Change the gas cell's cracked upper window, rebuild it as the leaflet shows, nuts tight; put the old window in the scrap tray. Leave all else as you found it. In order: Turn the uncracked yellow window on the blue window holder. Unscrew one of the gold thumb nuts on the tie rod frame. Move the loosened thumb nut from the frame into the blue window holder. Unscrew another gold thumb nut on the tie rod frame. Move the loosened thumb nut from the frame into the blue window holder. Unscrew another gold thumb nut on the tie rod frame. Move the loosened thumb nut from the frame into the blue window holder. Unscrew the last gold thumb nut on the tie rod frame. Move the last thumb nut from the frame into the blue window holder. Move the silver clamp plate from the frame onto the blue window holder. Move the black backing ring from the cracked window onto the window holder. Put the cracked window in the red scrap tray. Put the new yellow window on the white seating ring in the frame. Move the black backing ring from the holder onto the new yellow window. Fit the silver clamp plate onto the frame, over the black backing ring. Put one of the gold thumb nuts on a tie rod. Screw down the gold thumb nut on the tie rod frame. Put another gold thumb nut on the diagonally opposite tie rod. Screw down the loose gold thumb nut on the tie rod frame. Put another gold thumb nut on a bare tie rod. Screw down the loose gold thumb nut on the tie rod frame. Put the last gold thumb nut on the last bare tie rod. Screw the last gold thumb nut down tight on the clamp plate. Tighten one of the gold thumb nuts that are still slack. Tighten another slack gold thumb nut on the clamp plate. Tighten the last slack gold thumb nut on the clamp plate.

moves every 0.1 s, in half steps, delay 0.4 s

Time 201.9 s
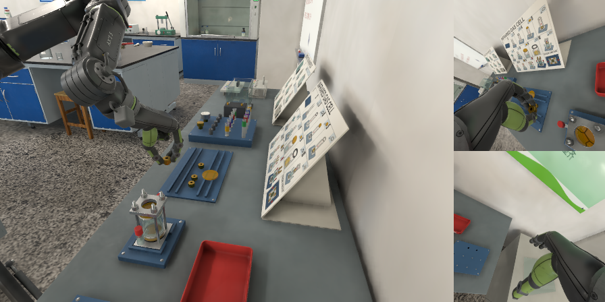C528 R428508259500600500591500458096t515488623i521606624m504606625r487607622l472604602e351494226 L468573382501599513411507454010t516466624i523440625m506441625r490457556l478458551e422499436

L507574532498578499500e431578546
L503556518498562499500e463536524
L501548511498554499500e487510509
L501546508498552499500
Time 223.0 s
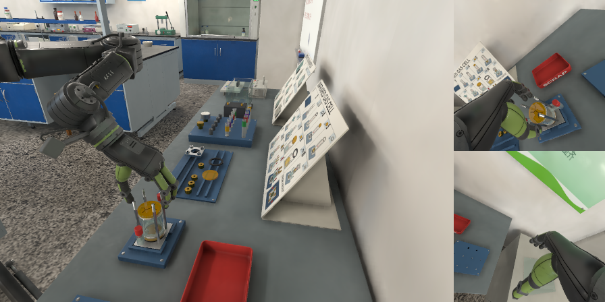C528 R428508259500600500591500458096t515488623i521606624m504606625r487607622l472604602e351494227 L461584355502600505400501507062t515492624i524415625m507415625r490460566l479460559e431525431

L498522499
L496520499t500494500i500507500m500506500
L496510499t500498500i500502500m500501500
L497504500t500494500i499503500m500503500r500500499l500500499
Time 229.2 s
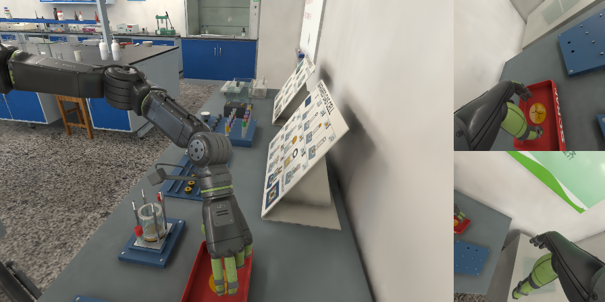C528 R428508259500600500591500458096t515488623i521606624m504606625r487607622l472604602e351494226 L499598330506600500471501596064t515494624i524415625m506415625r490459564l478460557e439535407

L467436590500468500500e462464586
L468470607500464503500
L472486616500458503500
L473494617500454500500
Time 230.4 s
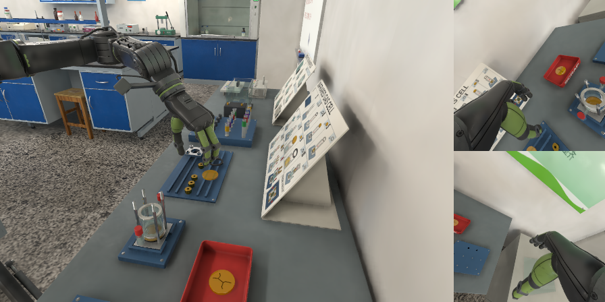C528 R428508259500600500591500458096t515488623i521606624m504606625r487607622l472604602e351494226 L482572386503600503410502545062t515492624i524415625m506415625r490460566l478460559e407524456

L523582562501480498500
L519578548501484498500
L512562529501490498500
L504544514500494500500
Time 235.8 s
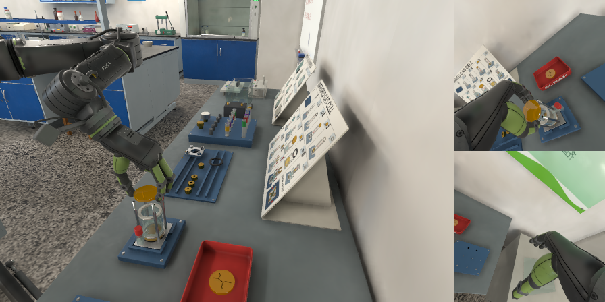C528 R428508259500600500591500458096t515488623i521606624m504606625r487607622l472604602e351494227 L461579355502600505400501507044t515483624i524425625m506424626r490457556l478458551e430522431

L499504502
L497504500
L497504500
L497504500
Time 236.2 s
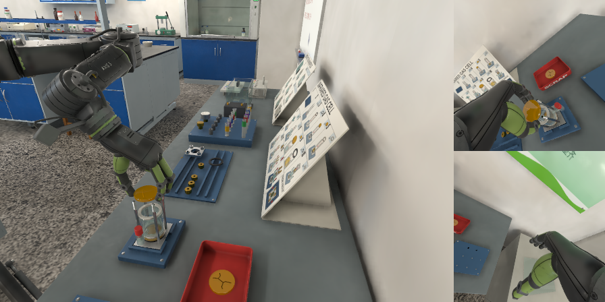C528 R428508259500600500591500458096t515488623i521606624m504606625r487607622l472604602e351494227 L461579355502600505400501508044t515483624i524425625m506424626r490457556l478458551e430522431

L497502500
hold
hold
L498508499
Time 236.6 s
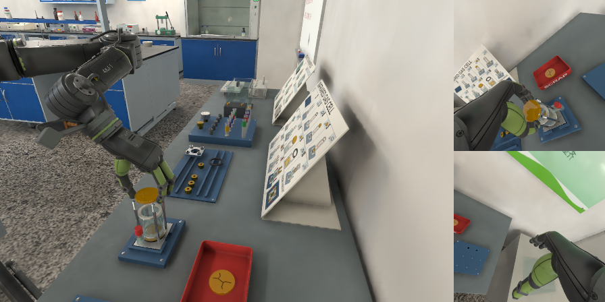C528 R428508259500600500591500458096t515488623i521606624m504606625r487607622l472604602e351494227 L461581355502600505400501508044t515483624i524425625m506424626r490457556l478458551e430523431

L497520500
L497524500
L497522500
L497520500
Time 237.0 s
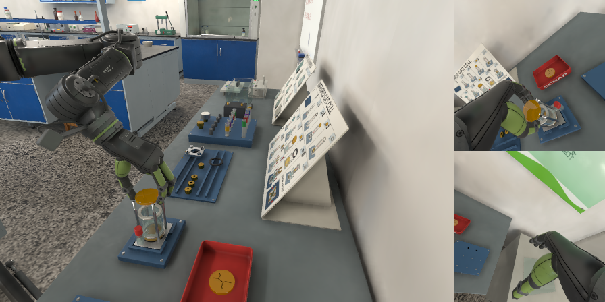C528 R428508259500600500591500458096t515488623i521606624m504606625r487607622l472604602e351494227 L461581355502600505400501508044t515483624i524425625m506424626r490457556l478458551e430523431

L497518500t500491499i500504500m500505499
L497512500t500497500i500501500m500502500
L498506499t500501500i500499500m500499500
Lt500503500i500497500m500497500
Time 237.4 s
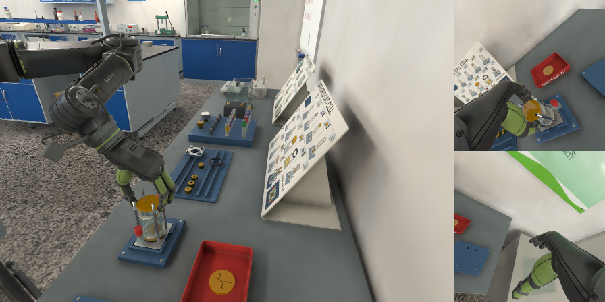C528 R428508259500600500591500458096t515488623i521606624m504606625r487607622l472604602e351494227 L461587355502600505400501507044t515483624i524425625m506424626r490457556l478458551e431526430

Lt500505500i500495500m500495500
Lt500509500i500491500m500491500r500502505l501502502
Lt500506500i500493500m500493500r500501504l500501503
Lr500502508l500502506
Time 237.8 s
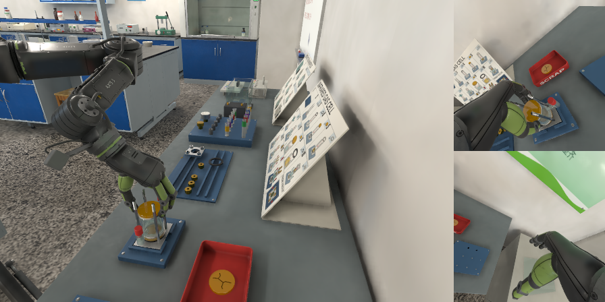C528 R428508259500600500591500458096t515488623i521606624m504606625r487607622l472604602e351494227 L461590355502600505400501508046t515484624i524424625m506423626r490457556l478458551e431527430

hold
L499498502m500500499r500500506l500500503
L499500502r500500506l501500502
Lr500500505
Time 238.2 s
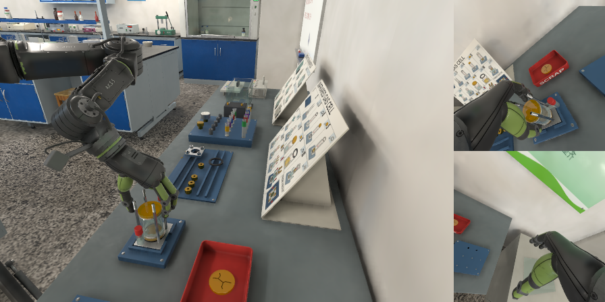C528 R428508259500600500591500458096t515488623i521606624m504606625r487607622l472604602e351494227 L461590355502600505400501507062t515492624i524415626m506414626r490458559l478460554e431527430

Lr500501502
Ll500500501
hold
L498488499r500500499
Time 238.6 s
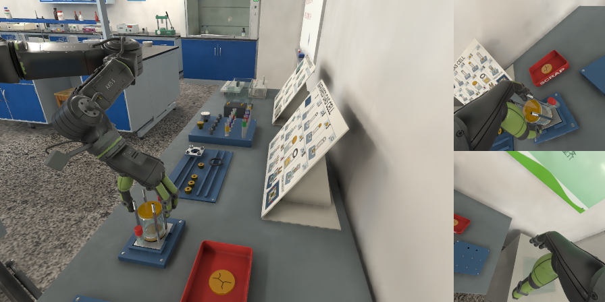C528 R428508259500600500591500458096t515488623i521606624m504606625r487607622l472604602e351494227 L462590355502600505400501507063t515492624i524415626m506414625r490459566l478460558e431527430

L497468500e502482501
L501444511r500500498e492472512
L509426529
L520426554
L530444584500502500500
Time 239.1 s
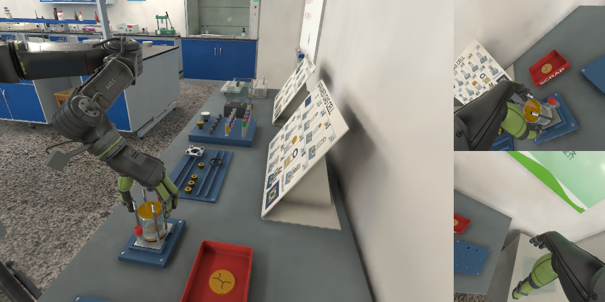C528 R428508259500600500591500458096t515488623i521606624m504606625r487607622l472604602e351494227 L462589355502600505400501507063t515492624i524415626m506414625r490460568l479461559e431527430

L538466606
L541484615500502500500
L542494613500504500500
L542500613498504499500
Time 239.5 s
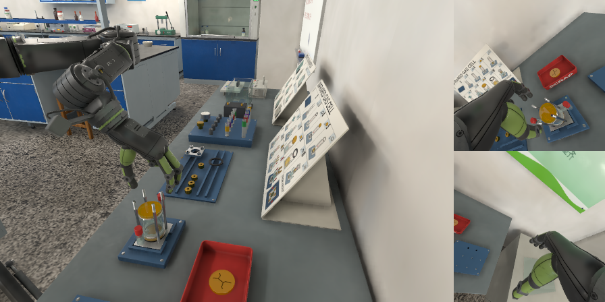C528 R428508259500600500591500458096t515488623i521606624m504606625r487607622l472604602e351493226 L464576361502600505400501507063t515492624i524415626m506414625r490460567l479461559e426521437

L541510612497504500500
L539520611497506500500e444516534
L539532608
L537544604500504500500
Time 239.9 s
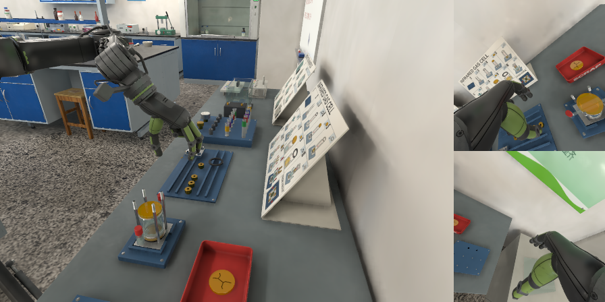C528 R428508259500600500591500458096t515488623i521606624m504606625r487607622l472604602e351494226 L474571389501600504401501510063t515492624i524415626m506414625r490460567l479461559e406523457

L535556597498504499500
L532570591498504499500
L527576579
L523576565501502498500
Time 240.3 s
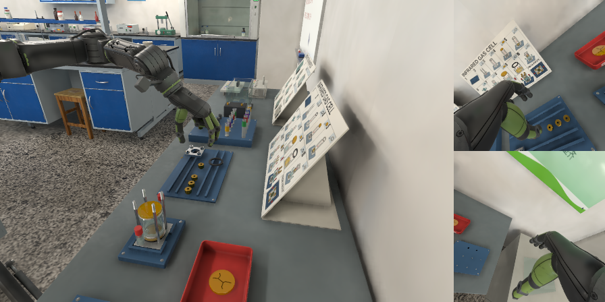C528 R428508259500600500591500458096t515488623i521606624m504606625r487607622l472604602e351494227 L482578413501600502401501514063t515492624i524415626m506414625r490460567l479461559e396525462

L516568546
L506554526
L501534511
L499514502
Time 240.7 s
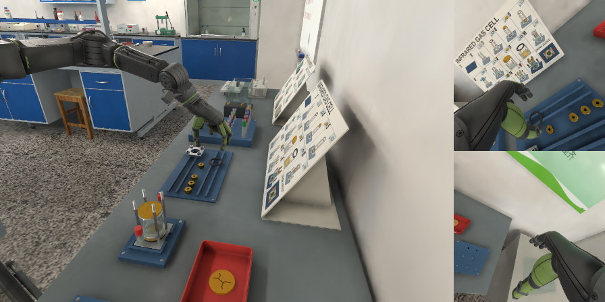C528 R428508259500600500591500458096t515488623i521606624m504606625r487607622l472604602e351494227 L489593432501600501401501516063t515492624i524415626m506414625r490460567l479461560e397526462

hold
hold
hold
hold
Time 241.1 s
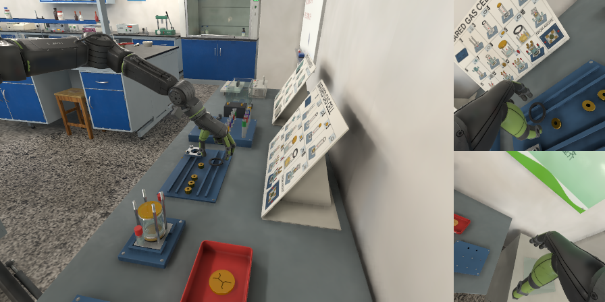C528 R428508259500600500591500458096t515488623i521606624m504606625r487607622l472604602e351494226 L491604438501600501401501517063t515492624i524415626m506414625r490460567l479461560e399527461

L497496497
hold
L497494497
hold
hold
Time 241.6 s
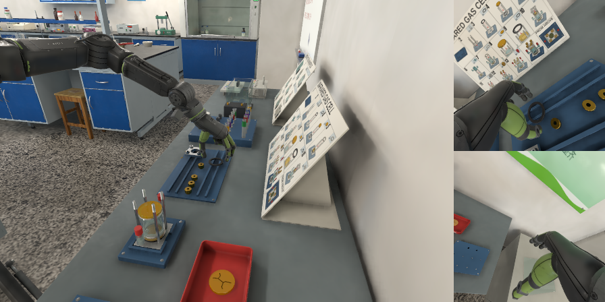C528 R428508259500600500591500458096t515488623i521606624m504606625r487607622l472604602e351494226 L491604438502600501401501516063t515492624i524415626m506414625r490460567l479461560e399527461

hold
L497508500
L497518503
L499520502
L497516500t500494500i500506500m500506501
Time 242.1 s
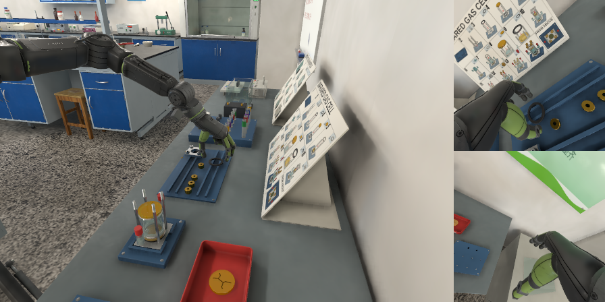C528 R428508259500600500591500458096t515488623i521606624m504606625r487607622l472604602e351494226 L491604437502600501401501516063t515492624i524415626m506414625r490460567l479461560e399527461

L496510499t500488500i500512500m500512501
Lt500493500i500507500m500508500
Lt500495499i499502499m500502499r500500499l500500499
Lt500492499i499502499m500501499r500500497l500500497
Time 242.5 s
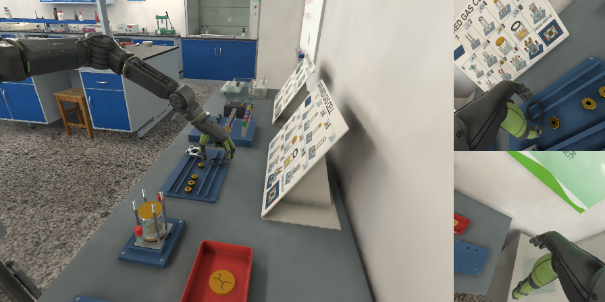C528 R428508259500600500591500458096t515488623i521606624m504606625r487607622l472604602e351494226 L491608438502600501401501517063t515492624i524415626m506414625r490460567l479461560e401527460

L498498499t500493499l501500497
Li500504500m500504500r500500497
L498496499r500500497l501499498
L497490500t501494500i500505500r500500497l500500498
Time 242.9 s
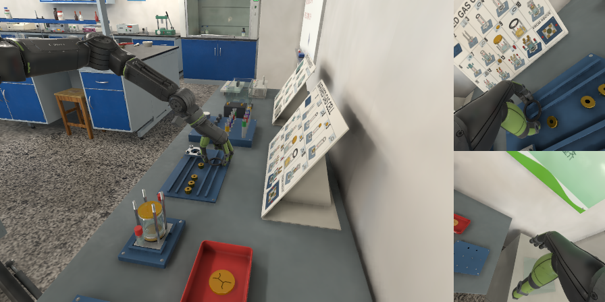C528 R428508259500600500591500458096t515488623i521606624m504606625r487607622l472604602e351494226 L491609438502600501401501517047t515484624i524422625m506422625r490460566l478461559e401527460

L497484497i500504500r500500497l500500498
L495468493m500503499r500500497l500500498
L492450488
L487428473
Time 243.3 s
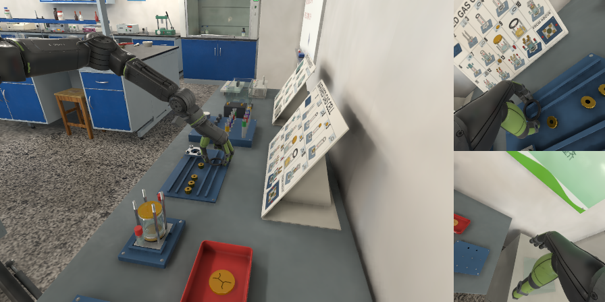C528 R428508259500600500591500458096t515488623i521606624m504606625r487607622l472604602e351494226 L491609438502600501401501517045t515483624i524423625m506423625r490460562l479460556e401527460

L480414453t500493499r500499499l500499499
L474406435
L469408423
L464418410r499499499
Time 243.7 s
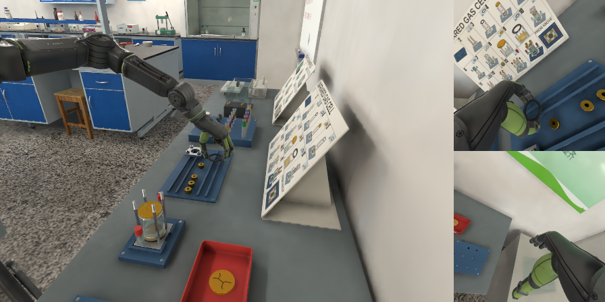C528 R428508259500600500591500458096t515488623i521606624m504606625r487607622l472604602e351494226 L490601436502600501401501516045t515483625i524423625m506423625r490460559l479460553e397526462

L462430404
L460444397
L457456391
L453474386
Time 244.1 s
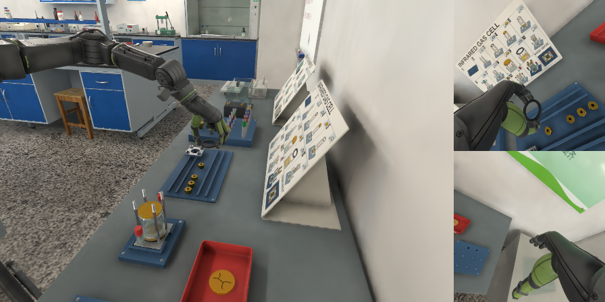C528 R428508259500600500591500458096t515488623i521606624m504606625r487607622l472604602e351494226 L485581421502600501401502516045t515483624i524423626m506423625r491459558l479459553e395525463

L453486383
Re500500500 L453496383e567496453
L452500384e571492442
L453502386e574494432
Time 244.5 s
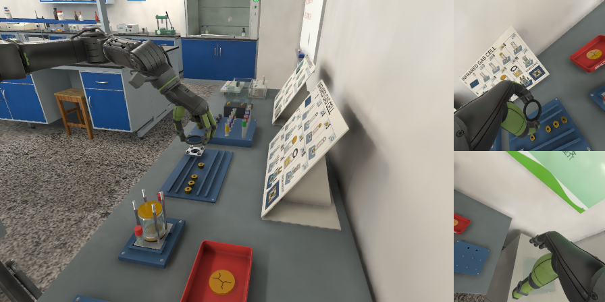C528 R428508259500600500591500458096t515488623i521606624m504606625r487607622l472604602e351494227 L478571401502600501401502516045t515483624i524423626m506423625r490459558l478459552e400525460

L455510393e571500427
L462522412
L471530438
L485532468
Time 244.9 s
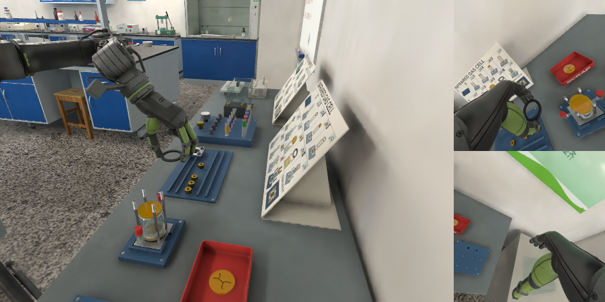C528 R428508259500600500591500458096t515488623i521606624m504606625r487607622l472604602e351494227 L468570373502600502401502516045t515483624i524423626m506423625r490459558l478459552e418524446

L494528492
L497516500
hold
hold
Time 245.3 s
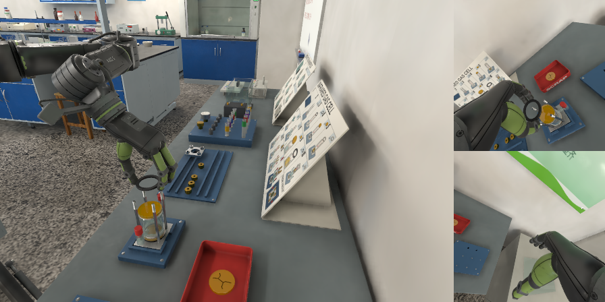C528 R428508259500600500591500458096t515488623i521606624m504606625r487607622l472604602e351494227 L461576355502600502401501516045t515483624i524423626m506423625r490459558l478459552e428526435

hold
hold
hold
L497498503
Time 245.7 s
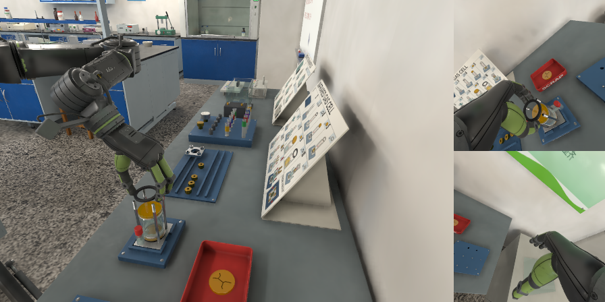C528 R428508259500600500591500458096t515488623i521606624m504606625r487607622l472604602e351494227 L461579355502600502401501516045t515483624i524423626m506423625r490459558l478459552e428527435

hold
hold
hold
L498500499
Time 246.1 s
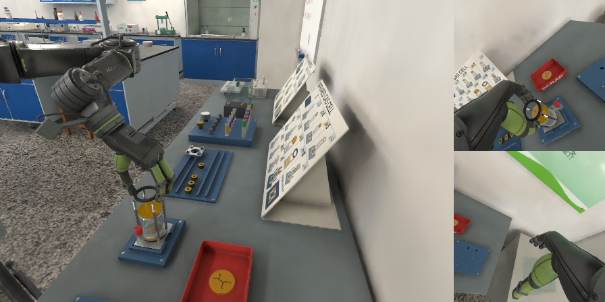C528 R428508259500600500591500458096t515488623i521606624m504606625r487607622l472604602e351494227 L461579355502600502401501516045t515483624i524423626m506423625r490459558l478459552e428527435

L500504500
L499504502
L497504500
L497504500
L497506500
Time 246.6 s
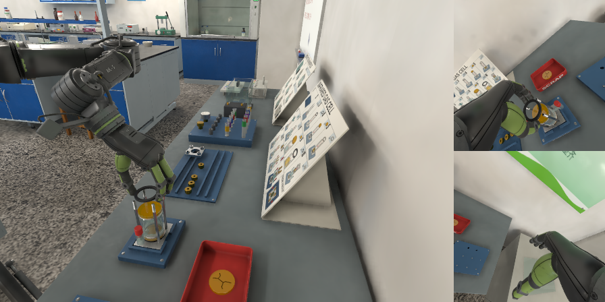C528 R428508259500600500591500458096t515488623i521606624m504606625r487607622l472604602e351494227 L461579355502600502401501517045t515483624i524423626m506423625r490459558l478459552e428527435

hold
hold
hold
L498506499
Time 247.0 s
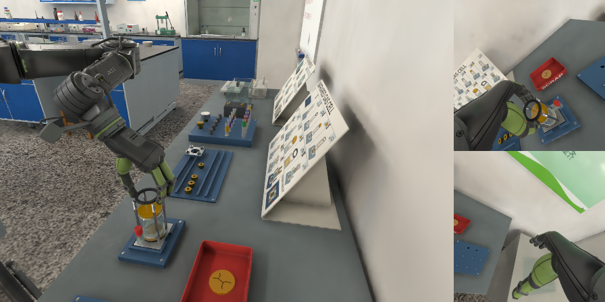C528 R428508259500600500591500458096t515488623i521606624m504606625r487607622l472604602e351494227 L461581356502600502401501517045t515483624i524423626m506423625r490459558l478459552e427528435

L498516499
L497522500
L497520500
L497516500
L497512500t501495500i499503500m500502500r500499500
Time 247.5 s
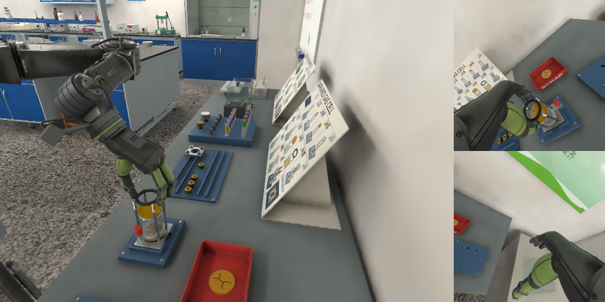C528 R428508259500600500591500458096t515488623i521606624m504606625r487607622l472604602e351494227 L461583355502600502401501517045t515483624i524423626m506423625r490459558l478459552e428529435

L497508500t500498500i500501500m500501500
L498504499t500501500i500499500m500499500r500501500
Lt500503500i500497500m500497500r500501500
Lt500505500i500495500m500495500
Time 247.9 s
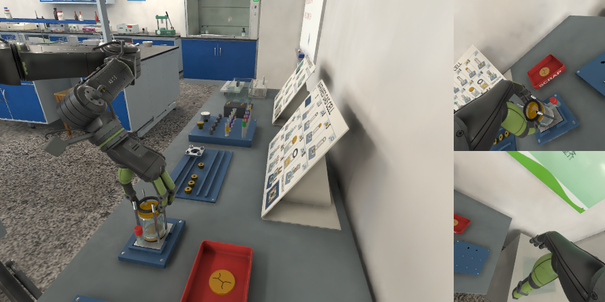C528 R428508259500600500591500458096t515488623i521606624m504606625r487607622l472604602e351494227 L461587356502600502401501517045t515483624i524423626m506423625r490459558l478459552e428530435

L497498500t500508500i500492500m500492500r500500503l500502502
Lt500506500i500494500m500495500r500500504l501502503
Lm500497500l501502503
L499494502t500505500i500496500m500495500r500500502l500500504
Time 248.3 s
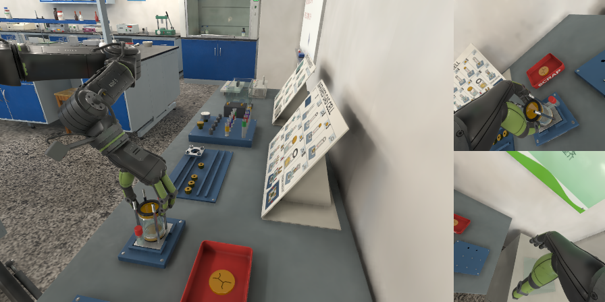C528 R428508259500600500591500458096t515488623i521606624m504606625r487607622l472604602e351494227 L461588355502600502401501517048t515485625i524422626m506422625r490459558l478459552e428531435

L499476502r500500502
L498454506r500500502l500500503e496478510
L502432528m500499500r500500502e482468530
L504424556r500500502
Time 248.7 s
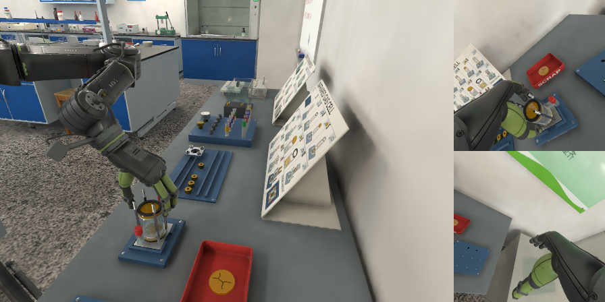C528 R428508259500600500591500458096t515488623i521606624m504606625r487607622l472604602e351494227 L461589355502600502401501517062t515492625i524414626m506415625r490459562l479461556e428531435

L508440592r500500502
L511466615
L515484627
L516494628
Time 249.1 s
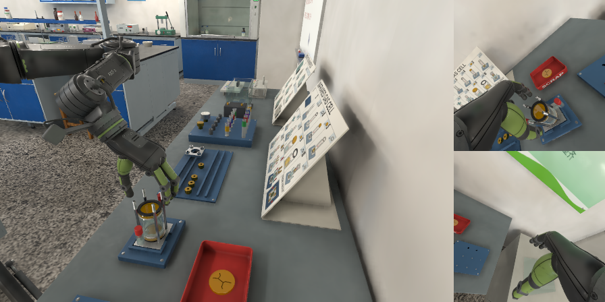C528 R428508259500600500591500458096t515488623i521606624m504606625r487607622l472604602e351494227 L462580358502600502401501517070t515496625i524411626m506411625r490459564l478461559e426527438

L515500627
L515502627
L513510625500502500500e416504536
L513522622e427506527
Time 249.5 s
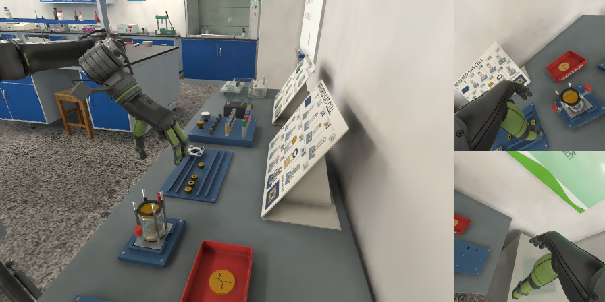C528 R428508259500600500591500458096t515488623i521606624m504606625r487607622l472604602e351494226 L464571381502600501401501517070t515496625i524411626m506411625r490459566l479461559e408525455

L513536620e442502518
L513548617e454498513
L511562610e469498508
L510570604e485500505
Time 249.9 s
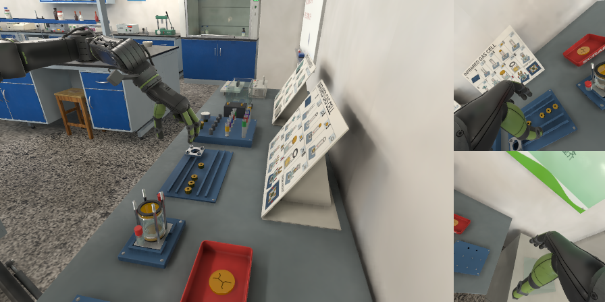C528 R428508259500600500591500458096t515488623i521606624m504606625r487607622l472604602e351494227 L467573413501600501402501517070t515496625i524411626m506411625r490459566l479461559e383525467

L508574592e499502502
L507574575e510504501
L503564548e515506497
L500548524
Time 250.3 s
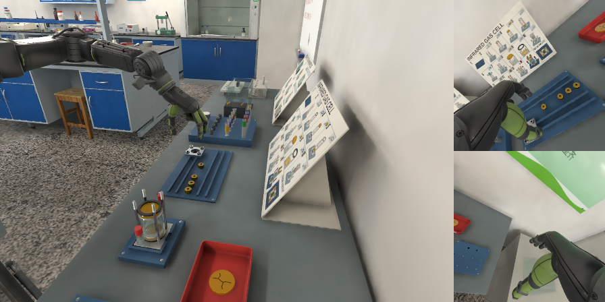C528 R428508259500600500591500458096t515488623i521606624m504606625r487607622l472604602e351494227 L470586438501600500402501518070t515496625i524411626m506411625r490459566l479461559e376525469

L498524509
hold
L497498497
hold
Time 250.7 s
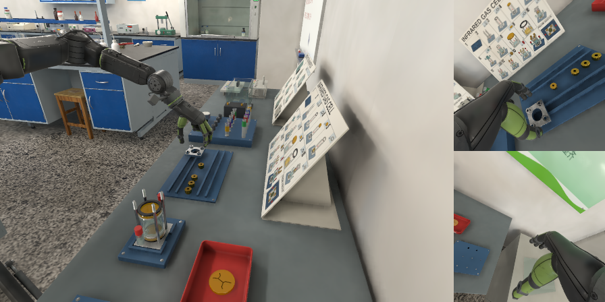C528 R428508259500600500591500458096t515488623i521606624m504606625r487607622l472604602e351495227 L472601452501600500402501517070t515496625i524411626m506411625r490459566l479461559e378526468

hold
hold
hold
L498496496
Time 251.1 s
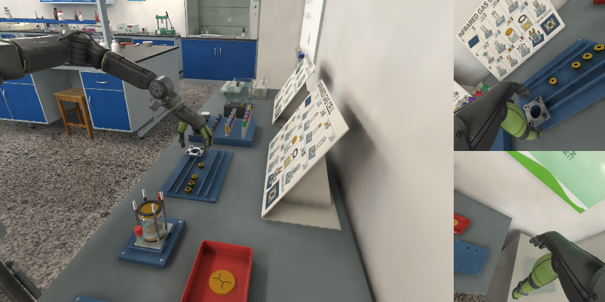C528 R428508259500600500591500458096t515488623i521606624m504606625r487607622l472604602e351495227 L471603453501600501402501517070t515496625i524411626m506411625r490459566l479461559e379526468

hold
hold
hold
L497508500
L497518500
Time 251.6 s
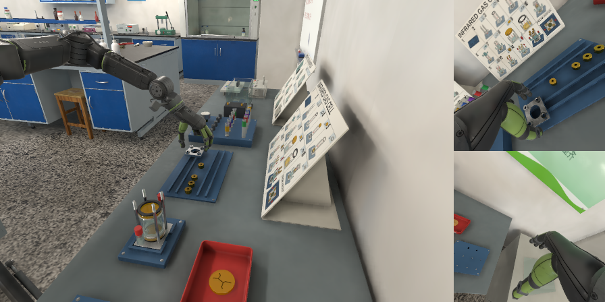C528 R428508259500600500591500458096t515488623i521606624m504606625r487607622l472604602e351495227 L472603453501600501402501517070t515496625i524411626m506411625r490459566l479461559e379526468

L497518500
L498514499t500495500i500505500m500506500
L498508499t500489500i500511500m500512500
L498502499t500489500
